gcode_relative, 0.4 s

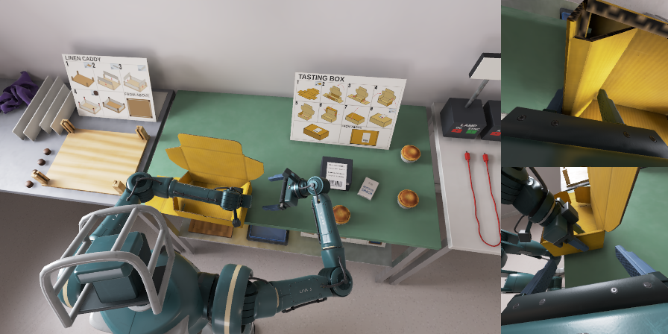R 458 -237 117, 3 83 -56, 100 -4 0, 110. L 457 -125 32, 42 -3 -90, 4 100 -1, 51. Base. Camera -50 -359 1220, 48 16 -86, 17 -98 -9

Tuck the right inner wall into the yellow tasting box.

T2 G91 G1 X-0.4 Y-9.5 Z-0.9 A0.0 B0.1 C0.0 S36.1
